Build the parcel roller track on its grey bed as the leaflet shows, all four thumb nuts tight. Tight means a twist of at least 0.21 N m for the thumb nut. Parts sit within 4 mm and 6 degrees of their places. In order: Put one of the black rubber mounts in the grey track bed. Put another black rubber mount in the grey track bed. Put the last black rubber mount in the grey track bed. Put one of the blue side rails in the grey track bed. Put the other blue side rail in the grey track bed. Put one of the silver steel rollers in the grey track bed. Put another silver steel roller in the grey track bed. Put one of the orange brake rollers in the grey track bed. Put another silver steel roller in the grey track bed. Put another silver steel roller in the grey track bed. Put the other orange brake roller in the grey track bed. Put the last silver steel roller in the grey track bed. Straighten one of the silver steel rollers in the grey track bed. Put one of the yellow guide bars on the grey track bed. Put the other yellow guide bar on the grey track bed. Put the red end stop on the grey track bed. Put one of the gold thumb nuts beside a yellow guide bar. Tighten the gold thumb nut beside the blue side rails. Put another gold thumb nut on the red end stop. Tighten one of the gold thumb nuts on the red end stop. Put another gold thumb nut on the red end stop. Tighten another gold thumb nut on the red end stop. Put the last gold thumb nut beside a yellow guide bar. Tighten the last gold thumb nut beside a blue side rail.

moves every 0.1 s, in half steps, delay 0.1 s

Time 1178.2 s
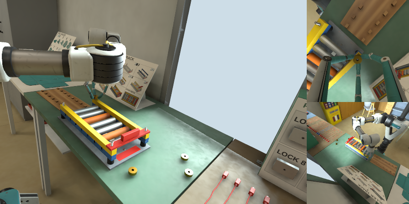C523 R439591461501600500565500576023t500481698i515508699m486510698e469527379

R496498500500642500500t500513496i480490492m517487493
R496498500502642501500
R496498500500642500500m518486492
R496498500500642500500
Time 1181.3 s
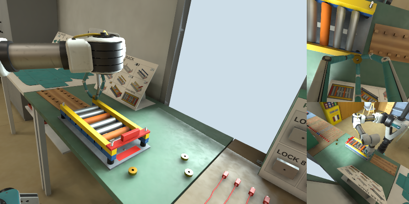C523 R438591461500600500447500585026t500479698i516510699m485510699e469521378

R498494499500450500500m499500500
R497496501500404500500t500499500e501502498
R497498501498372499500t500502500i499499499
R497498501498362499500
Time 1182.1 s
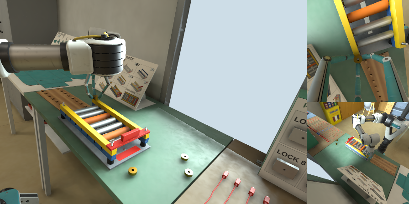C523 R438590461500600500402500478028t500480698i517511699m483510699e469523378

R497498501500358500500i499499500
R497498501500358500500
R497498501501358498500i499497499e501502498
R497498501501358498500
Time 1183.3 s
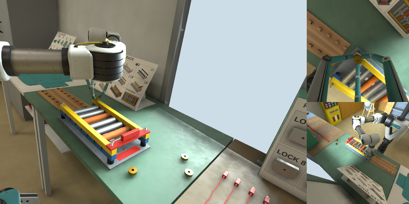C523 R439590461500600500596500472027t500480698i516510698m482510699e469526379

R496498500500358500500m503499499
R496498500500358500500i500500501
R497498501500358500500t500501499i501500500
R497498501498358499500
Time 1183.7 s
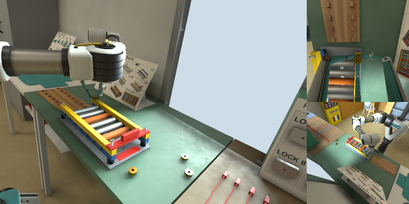C523 R438590461500600500583500555027t500480698i517511699m483510698e469527379

R497498501498358499500
R497498501500366500500t500496502i499499501m499501501e500502500
R497500501500406500500i498498501m498502501
Ri497498500
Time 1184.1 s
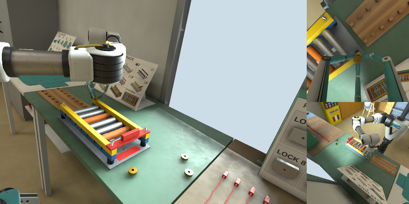C523 R438590461500600500514500599029t500477699i517510699m483510699e469528379

R498502499t500502500m502498500
R498502499500506500500t500509497i490493496m511493497
R498502499500548500500t500515495i482489492m518489493
R498500499500594500500t500515495i480487491m518489492
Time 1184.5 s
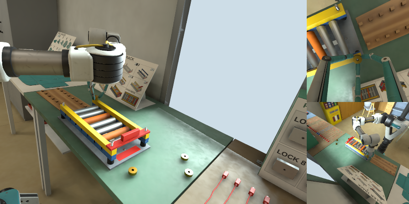C523 R438591462500600500506500600025t500480698i515510699m485509699e469528379

R498498499500626500500t500513496i480488492m517489493
R496498500500638500500
R496498500500642500500e500494500
R496498500500642500500i480489492m515488493
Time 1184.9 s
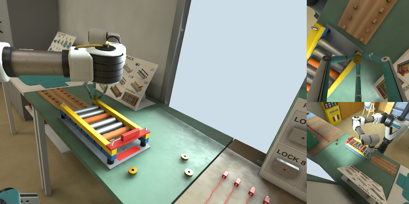C523 R439591461500600500573500569023t500481698i515509699m486510698e469528379

R496498500500642500500
R496498500500642500500
R495498501500642500500
R495498501501642498500
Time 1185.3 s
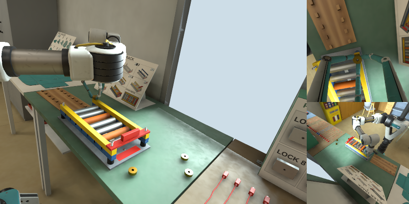C523 R439591461500600500599500488023t500481698i514509698m486509698e469527379

R495498501501642498500
R495498501501642498500e500490496
R496498502500642500500
R496498502500642500500
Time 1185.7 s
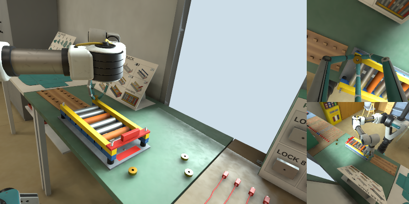C523 R439591461501600500554499416023t500481698i514510698m486509698e469525378

R495498504502642501500
R497498505503642499500
R498498503501642498500
R498498503501642498500t500511497m516487493
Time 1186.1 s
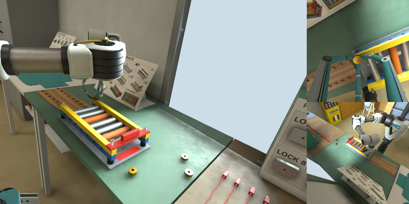C523 R438591461500600500471500404023t500481698i514510698m486510698e469525378

R498498503500642500500
R498498503500642500500e501490494
R500498504500642500500
R500498504501642498500
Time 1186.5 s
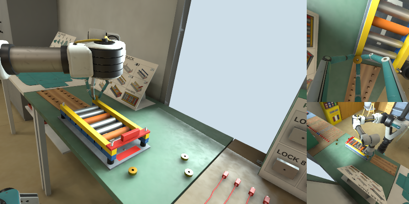C523 R438591461500600500408500461023t500481698i514510698m486509698e469523379

R501498503501642498500
R501498503501642498500
R500498500501642498500
R500498500501634498500
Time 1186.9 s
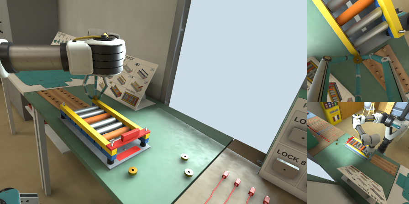C523 R438591461500600500411500546023t500481698i515509698m486509698e469522379

R500498500500594500500
R500498500500548500500
Ri480490492
hold
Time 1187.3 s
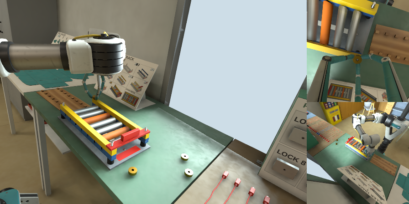C523 R438591462500600500446500584023t500480698i514509698m486509698e469521378

hold
R500496500t500509497i485492494m512490495
Rt500503499i495497498m504497498
R498494499t500499500i501500500m499500500
R498494499500492500500t500499500i501500500m499501500
R498494499500452500500t500498500i501500500m499500500
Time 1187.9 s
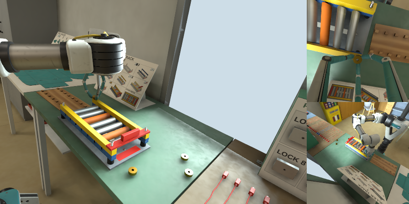C523 R438591461500600500446500584026t500479698i516511699m485510698e469521378

R497496501500408500500t500499500
R497496501500378500500e501504498
R497498501500368500500t500501500
R497498501500364500500t500502500
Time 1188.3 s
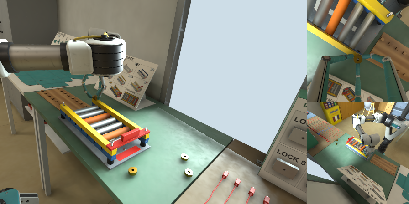C523 R439591461500600500410500544028t500478698i517511699m483510698e469522378

R497498501500364500500i499499500
R497498501500364500500
R496498500501364498500i498499499
R496498500501364498500i498498499
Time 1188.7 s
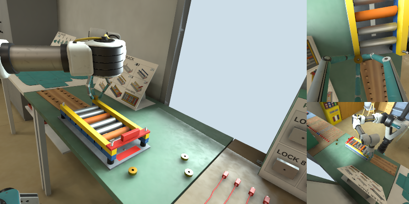C523 R438591462500600500407500462028t500480698i517512699m483510698e469524378

R498498499500364500500
R499498502498364499500i498497499
R497498501498364499500e500502500
R497498501501364498500
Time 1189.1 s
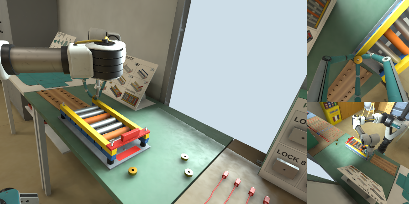C523 R438591461500600500466500406028t500480698i516512699m482510698e469525379

R497498501500364500500
R497498501500364500500i498497499m502500499
R497498501500364500500m503500499
R497498501500362500500i499498500m504500499
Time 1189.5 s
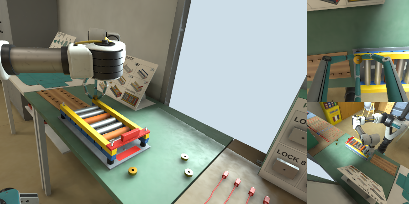C523 R439591461500600500547500412027t500480698i516511698m482511698e469526379

R496498500500362500500
R497498501498364499500
R497498501500364500500m504500499
R497498501500364500500
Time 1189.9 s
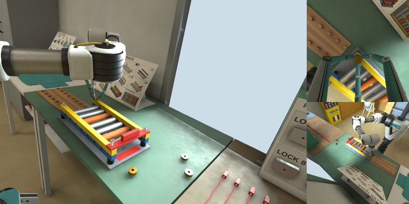C523 R439591461500600500597500477027t500480698i516510699m484511698e469527379

R497498501500364500500m503499500e501500498
R497498501498364499500
R497498501498364499500m504498499
R496498500500364500500i499499500
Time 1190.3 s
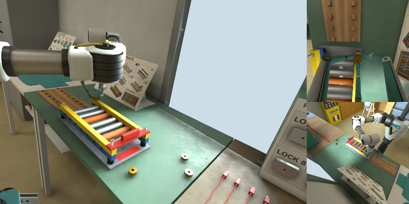C523 R439591461500600500582500557026t500479698i516511699m484511698e469527379

R497498501500372500500
R497500501500410500500
R497502501i497497499m504499500
R496502500t500508498i488492496m511493497
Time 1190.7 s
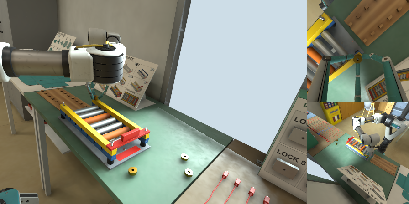C523 R439591461500600500527500596026t500479698i516510699m484510698e469528379

Rt500514496i482488493m516489494
Rt500513496
Rt500514495i481488492m518488492
Rt500516495i479486491m520486491
Rt500518494i477484489m523484490
hold
R498498499500506500500m522484490
R498498499500546500500
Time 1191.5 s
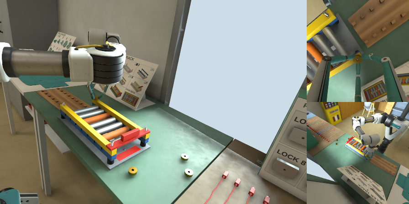C523 R438591462500600500525500597022t500481698i514509698m486509698e469528379

R497500498500590500500
R496500500500622500500
R496500500500634500500e500496500
R496498500500638500500
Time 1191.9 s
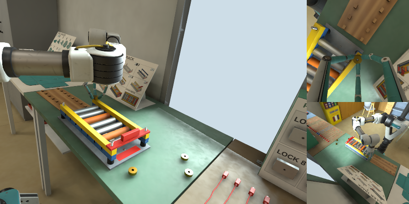C523 R439591461500600500571500570022t500481698i513509698m486509698e469528379

R496498500500638500500m522483490
R496500500500636500500
R495500501500636500500
R495498501501638498500
